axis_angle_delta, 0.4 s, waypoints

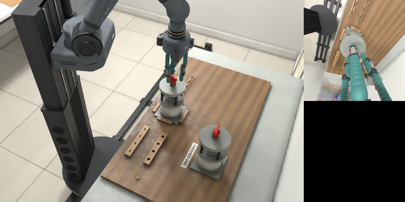R 444 -60 235, 1 0 -100, 67 74 0, 46. Base. Camera 482 -1013 1070, -9 69 -72, 99 13 0

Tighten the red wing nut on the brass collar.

position: 0.0 0.0 0.0; rotation: -0.01 -0.01 -1.00 0.5; gripper: 0.8
base: 0.0 0.0 0.0
